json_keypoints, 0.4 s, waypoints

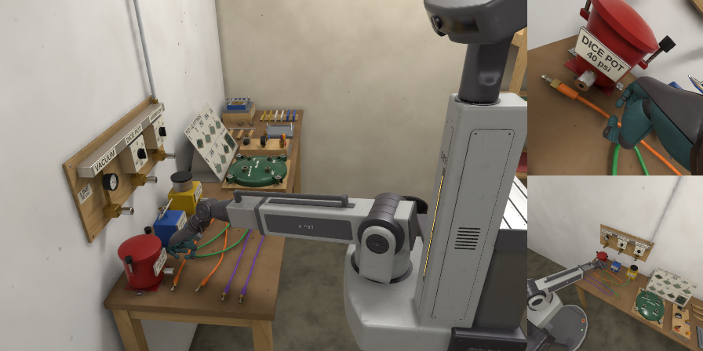R 694 -152 22, 1 5 -100, 100 1 1, 4, tips 18 31 104, 18 65 104, 6 36 87, -8 31 78, -19 32 70. Base. Camera 203 859 925, 16 -86 -48, -99 -15 -6
{"arm": {"points": [693.7, -158.2, 141.9, 682.2, -151.9, 22.0, 706.6, -151.7, 22.2], "thumb": [17.8, 31.1, 103.6], "index": [18.0, 64.6, 104.4], "middle": [6.0, 36.2, 86.7], "ring": [-8.4, 31.5, 77.9], "little": [-18.5, 32.4, 70.3]}, "base": [0.0, 0.0, 0.000]}

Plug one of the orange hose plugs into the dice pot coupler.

{"arm": {"points": [689.9, -159.0, 113.5, 679.1, -152.8, -6.4, 702.4, -152.6, -6.2], "thumb": [17.0, 31.2, 103.6], "index": [17.9, 64.3, 104.4], "middle": [5.8, 35.9, 86.5], "ring": [-8.4, 31.4, 77.7], "little": [-17.5, 31.8, 69.9]}, "base": [-0.1, 0.1, 0.000]}
